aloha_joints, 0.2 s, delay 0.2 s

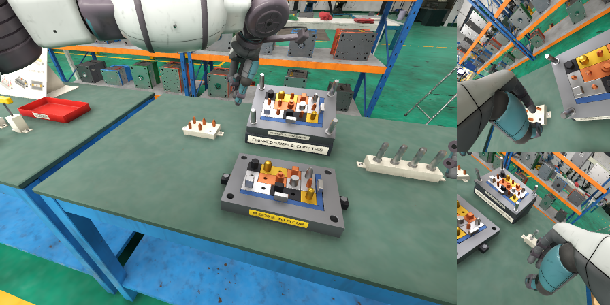R joints 147 78 -95 130 78 -72 45, 624 -301 172, 0 0 -100, 98 18 0, 23, tips 21 37 153, 33 79 155, 9 80 155. L joints 144 36 -98 98 67 -97 81, 830 169 183, -8 17 -98, -89 -45 -1, 11, tips 21 -36 153, 23 -80 155, 9 -54 93. Torso joints 282. Base. Camera 260 25 425, 76 23 -61, 29 -96 0
[2.516, 0.632, -1.715, 1.703, 1.163, -1.700, 1.416, 0.09, 0.021, -0.036, 0.153, 0.023, -0.080, 0.155, 0.009, -0.054, 0.093, 2.571, 1.356, -1.658, 2.277, 1.360, -1.260, 0.794, 0.19, 0.021, 0.037, 0.153, 0.033, 0.079, 0.155, 0.009, 0.080, 0.155, 0.282, 0.000, 0.000, 0.000]

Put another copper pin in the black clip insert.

[2.460, 0.611, -1.760, 1.483, 1.138, -1.741, 1.500, 0.09, 0.021, -0.036, 0.153, 0.023, -0.080, 0.155, 0.009, -0.054, 0.093, 2.570, 1.356, -1.659, 2.276, 1.359, -1.259, 0.794, 0.19, 0.021, 0.036, 0.153, 0.033, 0.079, 0.155, 0.009, 0.080, 0.154, 0.283, 0.000, 0.000, 0.000]
